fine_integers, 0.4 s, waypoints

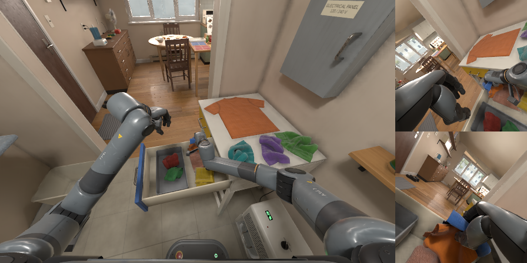R 668 0 763, 37 7 -93, 92 13 38, 4, tips 18 39 123, 25 60 125, 6 59 124, -13 55 121. L 545 148 1011, 9 -3 -100, -95 30 -9, 31, tips 17 -23 124, 26 -71 125, 6 -71 125, -15 -71 121. Base. Head 0 46. Camera 131 0 1415, 70 0 -72, 0 -100 0
66759,40,76347,18751,21683,4398,424,1760,3869,12289,2464,5972,12473,560,5913,12445,-1327,5490,12105,54544,14805,101115,-18275,24909,-1180,3131,1717,-2284,12375,2568,-7068,12466,560,-7061,12480,-1473,-7102,12133,0,0,0,-8,8009

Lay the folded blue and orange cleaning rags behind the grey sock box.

63959,-358,75147,18744,21687,4398,0,1953,5966,11387,2363,4759,12016,560,5357,12190,-1330,5419,12117,54511,14912,101137,-18227,24955,-1149,3125,1701,-2266,12388,2597,-7016,12464,560,-7096,12459,-1510,-7110,12137,1,0,9,-8,8006
